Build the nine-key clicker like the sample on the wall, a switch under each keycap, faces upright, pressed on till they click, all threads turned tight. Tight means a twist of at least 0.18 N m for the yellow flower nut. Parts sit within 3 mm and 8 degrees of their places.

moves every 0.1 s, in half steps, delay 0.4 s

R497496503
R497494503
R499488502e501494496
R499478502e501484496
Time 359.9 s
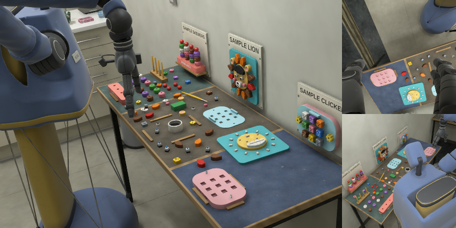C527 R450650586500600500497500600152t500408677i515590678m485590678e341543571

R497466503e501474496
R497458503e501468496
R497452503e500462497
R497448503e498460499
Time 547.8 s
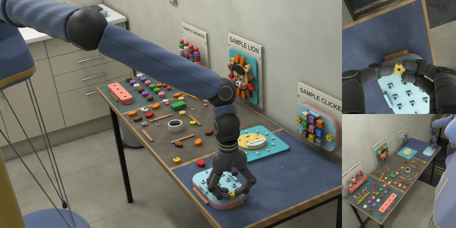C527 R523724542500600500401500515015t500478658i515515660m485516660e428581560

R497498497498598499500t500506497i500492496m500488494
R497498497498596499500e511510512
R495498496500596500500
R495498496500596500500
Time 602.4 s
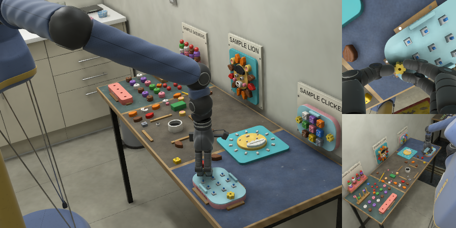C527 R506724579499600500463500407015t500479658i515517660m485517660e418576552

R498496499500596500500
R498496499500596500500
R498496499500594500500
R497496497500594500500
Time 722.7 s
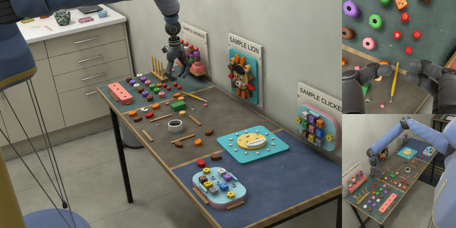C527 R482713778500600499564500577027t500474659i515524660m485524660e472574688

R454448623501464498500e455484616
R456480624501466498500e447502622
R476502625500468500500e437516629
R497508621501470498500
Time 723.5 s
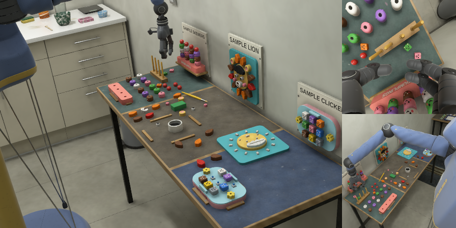C527 R469702835499600499516501599027t500474659i515524660m485524660e452570740

R498514496
hold
hold
hold
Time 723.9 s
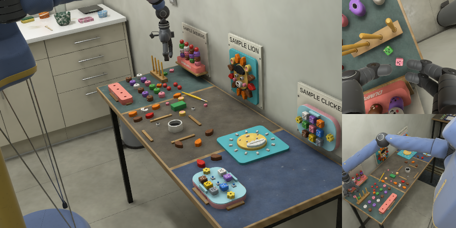C527 R469713845499600499507501600027t500474659i515524660m485524660e446578749

hold
hold
R497496497
R498496496
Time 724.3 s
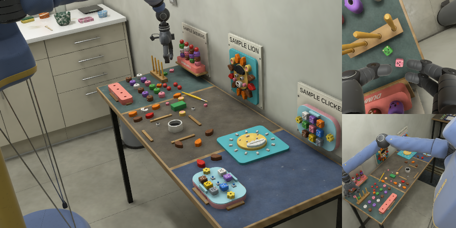C527 R469715845500600500507500600027t500474659i515524660m485524660e446580749

R497498497
hold
hold
hold
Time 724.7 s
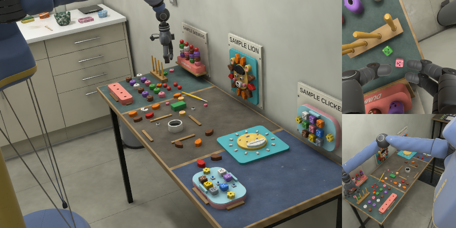C527 R469715845500600500507500600027t500474659i515524660m485524660e446580749

R501518498501494498500
R506538499501488498500e486530517
R508548499500486500500
R509542502500486500500
R507532501e485548509
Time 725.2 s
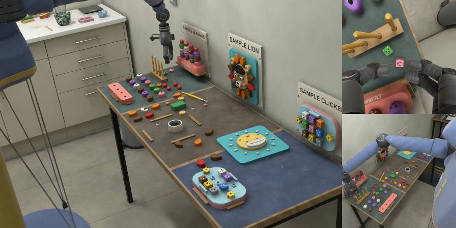C527 R469715845500600500507500600027t500474659i515524660m485524660e446580749

R503520500e489544507
R503512500
R502506501
hold
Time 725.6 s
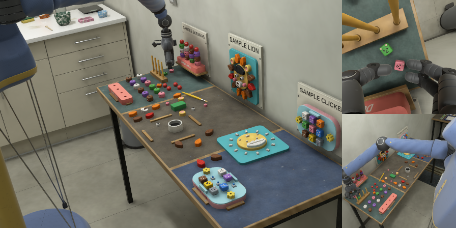C527 R472725845500600500497500600027t500474659i515524660m485524660e444586751

hold
hold
R496498499500498500500
hold
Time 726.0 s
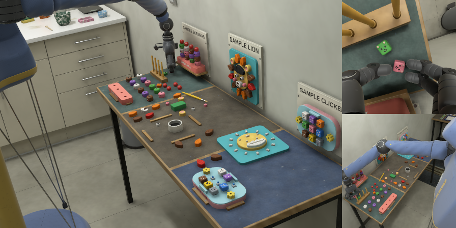C527 R473729845500600500497500600027t500474659i515524660m485524660e443591752

hold
R498496499t500504500i500496500m500496500
Rt500505500i500495500m500495500
Ri500495500m500495500
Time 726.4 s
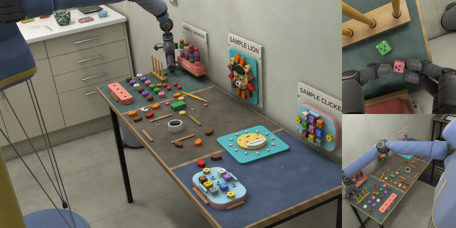C527 R473729845500600500496500600027t500474659i515524660m485524660e443591752

Rt500503500i500495500m500495500
Rt500503500i500495500m500495500
Rt500500499i500499499m500499499
Rt500503497i500497498m500496498
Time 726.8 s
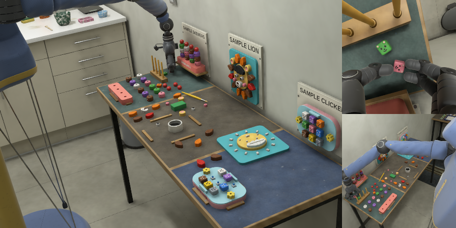C527 R473729845500600500496500600019t500479659i515520660m485520660e443591752

Rt500507495i500494496m500494496
R496496499t500509495m500493496
R490488497t500510495i500492496m500492496
R485478493i500492497
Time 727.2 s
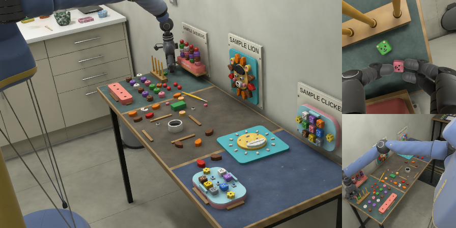C527 R473729845500600500496500600017t500478659i515518660m485518661e443591752

R478464490
R473452483
R481442472500504500500
R498442455500506500500
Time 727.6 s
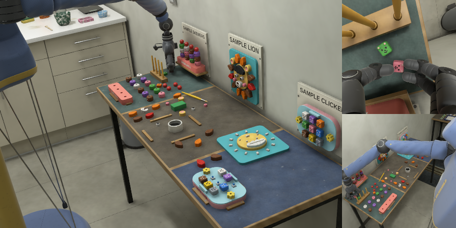C527 R471727845500600500496500600017t500478659i515518660m485518660e444589750

R513456420499510502500e545468428
R521476386499514502500e559476401
R526488372499516502500
R529494369499516502500e552492388
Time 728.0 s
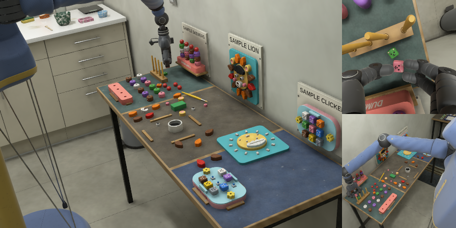C527 R468716839501600501498499600017t500478659i515518660m485518660e452580741

R525498371499516502500e545494387
R521498370499516502500e540494383
R516500369499516502500e535498381
R519496369499516502500e526498382
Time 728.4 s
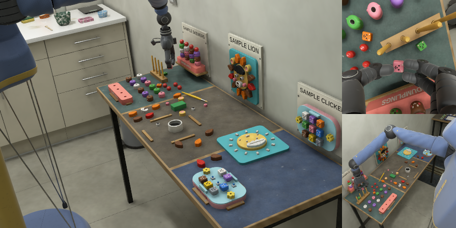C527 R474713816501600501508499600017t500478659i515518660m485518660e462576722

R517498367499514502500
R518498370499514502500
R519498369499516502500
R516496369499516502500
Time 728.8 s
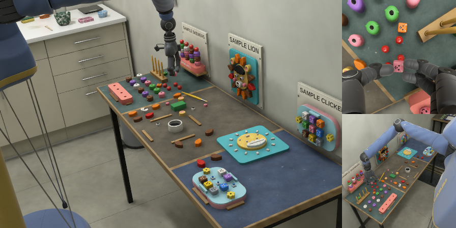C527 R479713787501600501520499598017t500478659i515518660m485518660e471573695

R516496369498516499500e495492385
R516496372498516499500e490492389
R518496370499516502500e484502387
R518496370499516502500e478506384
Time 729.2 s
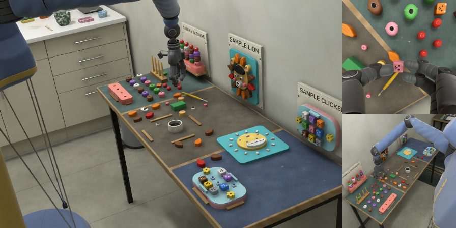C527 R484713754500600501533499595017t500478659i515518660m485518660e474573659

R516498372499516502500e474508386
R518496370497516500500e468506387
R519496371498514499500e463504390
R516502369498516499500e454528383
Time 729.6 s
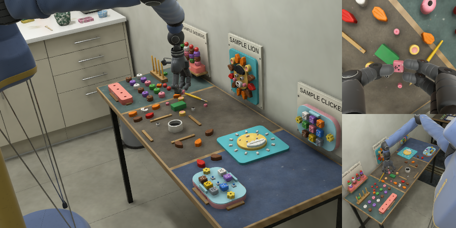C527 R488713729500600501543499590017t500478659i515518660m485518660e472572639

R518496370500516500500e448530386
R516496369499516502500
R518494370498516499500
R518498370498516499500
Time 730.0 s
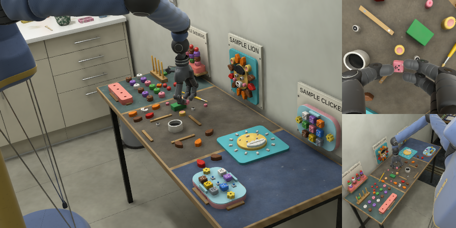C527 R493713696500600501555499584017t500478659i515518660m485518660e462575605

R519498371498514499500
R519498371498514499500
R518496370497516500500
R518496370497516500500
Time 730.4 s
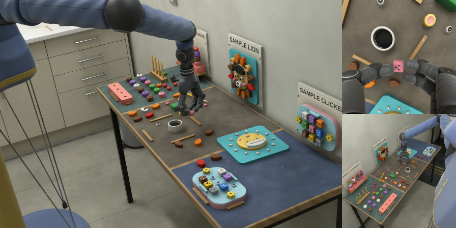C527 R498713667500600501564499577017t500478659i515518660m485518660e448579582

R518496370500516500500
R518498370500516500500e447514452
R519496369498516499500e447516454
R519496371498516499500
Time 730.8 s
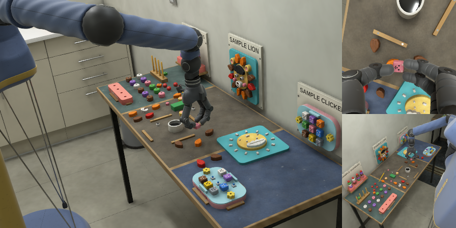C527 R502713641500600500572500570017t500478659i515518660m485518660e438581569

R518496370498516499500
R518494370498516499500
R516492369498516499500e477506481
R518492373498514499500e482508488
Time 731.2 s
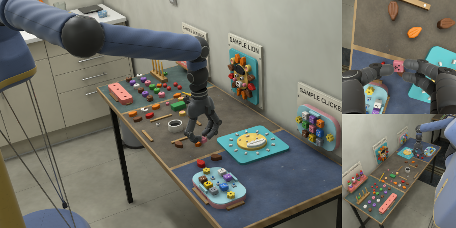C527 R506713612500600501580500560017t500478659i515518660m485518660e425584557

R517492377498514499500e488504493
R514492388498514499500e497502497
R510494418497510497500
R508494452497506497500
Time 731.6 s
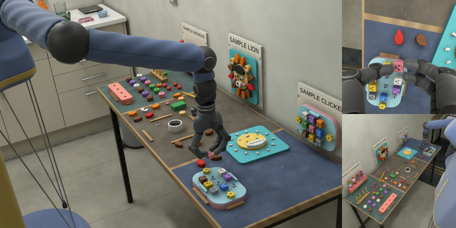C527 R511712583499600501586500550017t500478659i515518660m485518660e416585550

R502494481
hold
R497496503
hold
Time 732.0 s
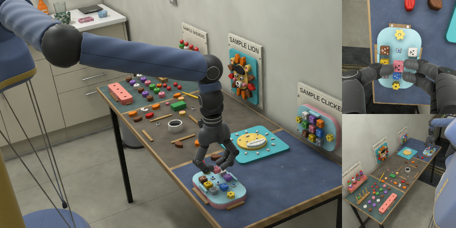C527 R514712561500600501591499542017t500478659i515518660m485518660e412586547

hold
hold
R497496503
R498496506
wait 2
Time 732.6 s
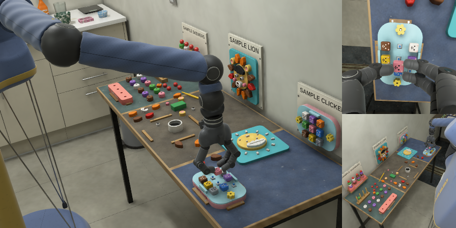C527 R514711560501600500591499542017t500478659i515518660m485518660e412586547

hold
R497510500500498500500e523486516
R498524499e532484521
R498528499500498500500e532492521
R497528497500498500500e525502517
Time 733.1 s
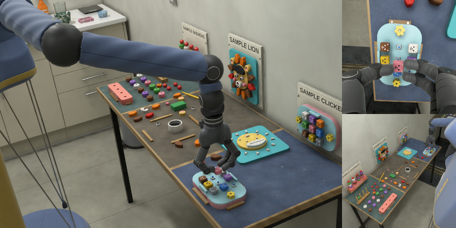C527 R514711561501600500591499542017t500478659i515518660m485518660e412585548

R497520500e521504515
R496512499
R496506499
R494506501
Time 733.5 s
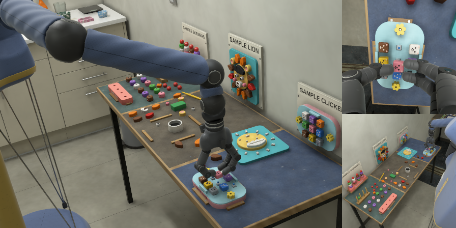C527 R515716561500600500590500543017t500478659i515518660m485518660e415583550

R496506502m500493497
R499504502
R497502500
hold
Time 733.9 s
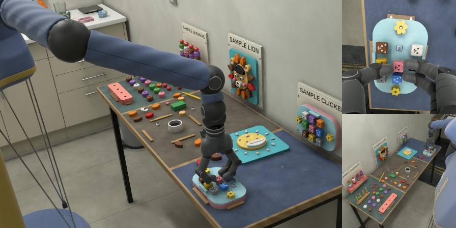C527 R515720560500600500590500544017t500478659i515518660m485518660e417584551

R497502500500500500500
hold
Rt500508496i500494497m500494498
Rt500503499i500498499m500498499
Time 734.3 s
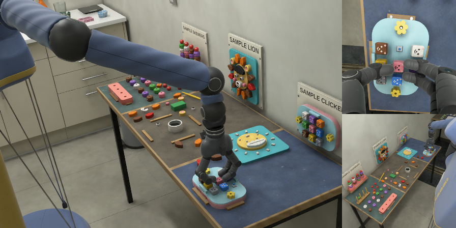C527 R515721560500600500590500544017t500478659i515518660m485518660e417584551

Rt500499500i500501500m500501500
R497500500t500498500i500502500m500502500
Rt500496500i500504500m500504500
Rt500495501i500506501m500505500
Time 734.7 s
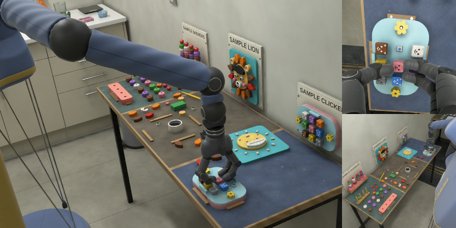C527 R515721560500600500590500544017t500478659i515518660m485518661e418584551

Rt500486501i500516501m500515500
Rt500485501i500517501m500516500
Rt500485502i500517501m500517501
Rt500490502i500512501m500512501
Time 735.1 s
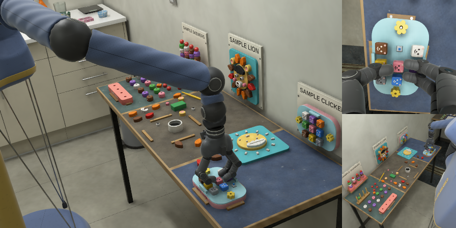C527 R515722560500600500590500544019t500477658i515518659m485519660e418584551

hold
Rt500496502i500505502
Rt500498502i500502502m500503502
Rt500499502i500501502m500500502
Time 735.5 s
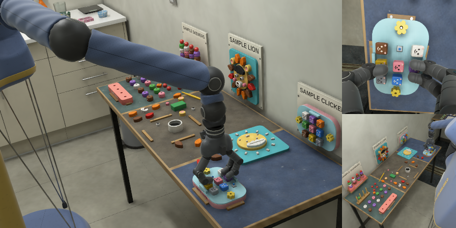C527 R515721560500600500590500544048t500463658i515534659m485534659e417584551

Rt500500502i500499502m500499502
Rt500501502i500498503m500498502
Rt500502501i500498502m500497502
Rt500502501i500497502m500497502
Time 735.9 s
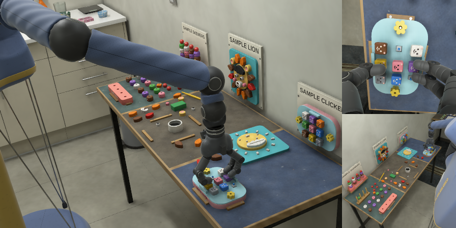C527 R515721561500600500590500544054t500461658i515538659m485538659e417584551

Rt500502500i500497501m500496501
Rt500502500i500497501
Ri500497501m500496501
Rt500501501i500498501
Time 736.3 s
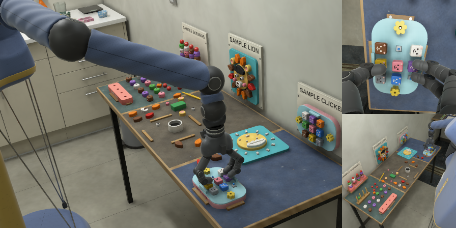C527 R515721561500600500590499544051t500462659i515536660m485536660e417584551

Rt500501501m500499501
R493502499
R493498499
R496490499t500501501
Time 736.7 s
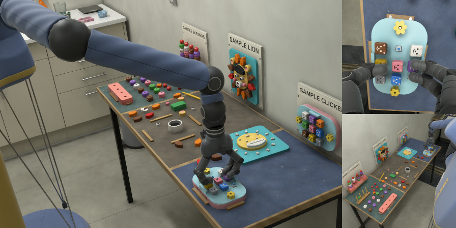C527 R515721561501600500590499544045t500465659i515533660m485532660e417584551

R499482502500500500500
R508480509502500494500t500501499i500500499m500500499
R520484516505500491500i500501499m500501499
R527494517t500500499
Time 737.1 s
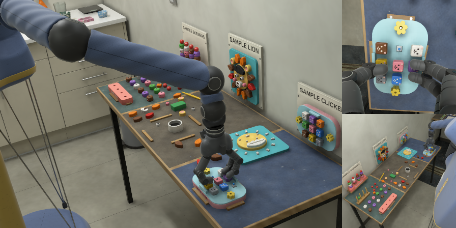C527 R515721560500600500590500544043t500466660i515531661m485531661e417584551

R529502518500500497500
R518506512
R505508504
R494514498
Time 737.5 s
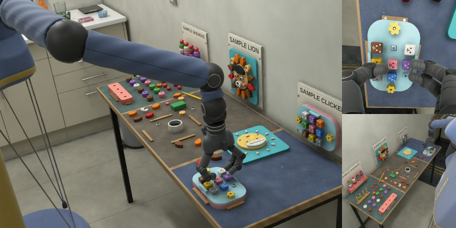C527 R519718563504600503590495544042t500467659i515532660m485532660e417584551

R491518498e525492517
R491528498e529490521
R491540498e532490524
R494536501t500495506
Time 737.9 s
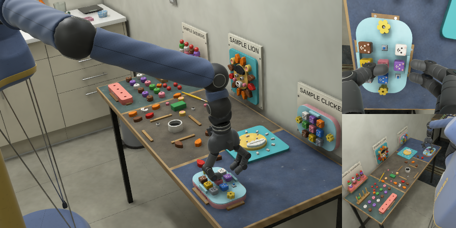C527 R522720564504600502590495544043t500467659i515532660m485532660e420583553

R499532502503500497500t500493508
Rt500491510
R499530502t500490511
R499526502t500496511i500496500m500496500
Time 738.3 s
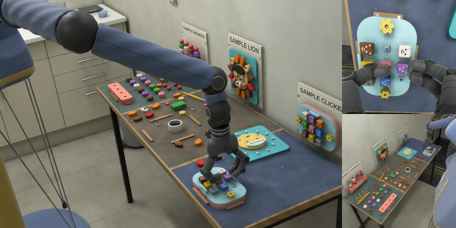C527 R521723564502600501590498544038t500472651i515532660m485532660e425580557

R499504502t500499509i500495500m500495500
R499482502t500499508i500495500m500495500
R499468502t500499505i500495500m500495500
R495458506502498494500t500502502m500496500
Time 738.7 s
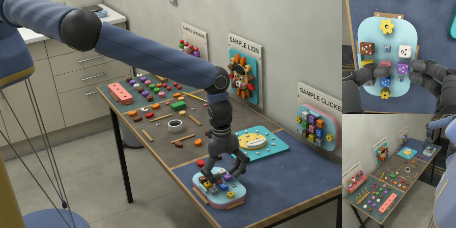C527 R521723564501600501590499544038t500471651i515532660m485532660e426581558

R490454522501490496500t500499500i500499500m500499500
R486460543501480498500t500505497i500496498m500496498
R481476580500460503500t500503500i500499500m500499500
R475492614497444503500t500504499i500497499m500496499
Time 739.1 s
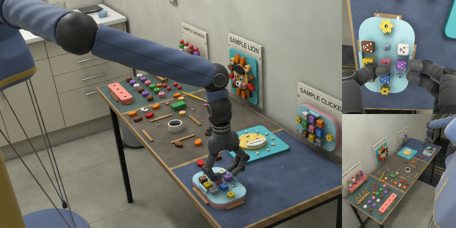C527 R522719564503600502590497544032t500471659i515526660m485526660e422580554

R473500625497436503500t500500501i500501501m500501501e528502525
R472500627500434503500e533506526
R472498627500436503500e539502531
R469498627499434502500
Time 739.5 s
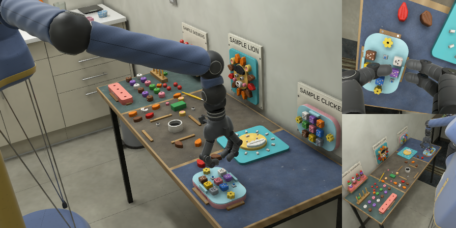C527 R518712577503600502577496564026t500475658i515523659m485523659e419579552

R469496627499434502500
R469496627499434502500
R472496627499436502500
R470498625500436500500
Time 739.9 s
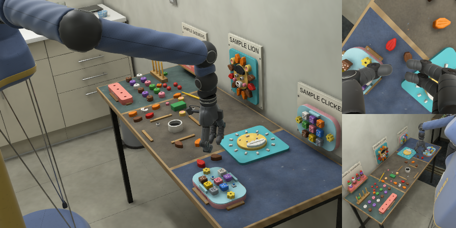C527 R512713608501600501531499595026t500475658i515524660m485524660e426579558

R472498627502434501500
R470496625502434501500
R470498625502436501500e555504565
R469498627502436501500e557500572
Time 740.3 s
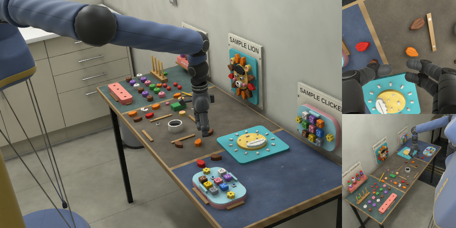C527 R506713636500600499481501598026t500475658i515524660m485524660e436579567

R470496625500436500500
R472496624500434500500
R472496624502436501500
R470496625502436501500e549500589
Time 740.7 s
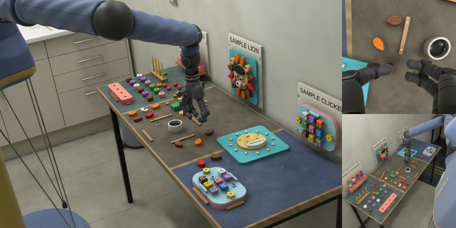C527 R500713664500600500436500577027t500475658i515524660m485524660e448580582

R470496625501436498500e549500599
R470496625501434498500e545502601
R470498623502436501500e541504605
R470496625502434501500e539500614
